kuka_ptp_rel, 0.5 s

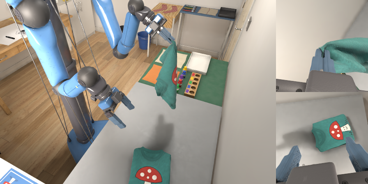R joints 16 -4 138 14 -96 -15, 480 -276 376, 64 6 -76, 9 -100 0, 94. L joints -23 22 140 -15 -105 -64, 546 80 564, 84 -8 -54, -53 -29 -79, 4. Torso joints 844. Base. Camera 712 -698 958, -29 67 -68, 92 40 1

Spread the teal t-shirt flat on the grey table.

L: PTP_REL {A1 1.83, A2 0.58, A3 2.36, A4 4.74, A5 -0.03, A6 -11.50}
L: GRIP(0.0)
